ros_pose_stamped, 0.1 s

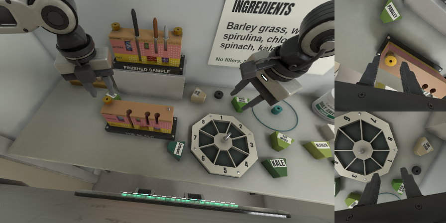R 374 -177 163, 12 17 -98, 82 54 19, 40. L 369 218 162, 0 0 -100, 27 -96 0, 40. Base. Head 5 57. Camera 110 6 481, 54 5 -84, 9 -100 0
right_pose: {position: {x: 0.3735, y: -0.1774, z: 0.1634}, orientation: {x: 0.468, y: 0.878, z: 0.103, w: 0.015}}
right_gripper: {position: 0.0402}
left_pose: {position: {x: 0.3690, y: 0.2178, z: 0.1624}, orientation: {x: -0.991, y: -0.137, z: -0.001, w: 0.001}}
left_gripper: {position: 0.0400}
base: {forward: 0.0000, left: 0.0000, turn_left: 0.000}
head: {pan: 0.088, tilt: 0.996}

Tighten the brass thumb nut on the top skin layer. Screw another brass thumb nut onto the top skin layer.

right_pose: {position: {x: 0.3753, y: -0.2412, z: 0.1635}, orientation: {x: 0.599, y: 0.796, z: 0.090, w: 0.000}}
left_pose: {position: {x: 0.3688, y: 0.2178, z: 0.1627}, orientation: {x: -0.991, y: -0.137, z: -0.001, w: 0.001}}
